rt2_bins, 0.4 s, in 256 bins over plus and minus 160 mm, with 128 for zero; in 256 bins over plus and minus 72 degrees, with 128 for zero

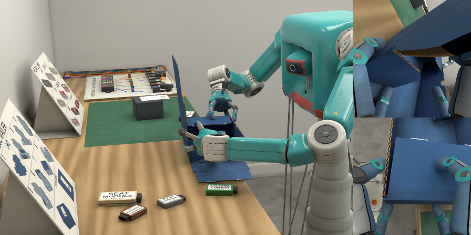R 370 -74 855, 13 75 -65, 77 -49 -42, 92, tips 0 -51 123, 50 0 123, 0 54 123, -52 0 123. L 466 127 864, 2 -98 -20, 30 -19 94, 96, tips 0 55 123, 55 0 123, 0 -55 124, -55 0 124. Base. Camera 713 1724 1372, -10 -96 -26, -99 12 -4

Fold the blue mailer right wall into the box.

0 150 130 134 124 146 128 90 128 127 128 130 129 128 128 130 127 127 128 128 128 128 128 128 128 128 7 128 128 128 128 128 128 128 128 128 128 128 128 128 128 128
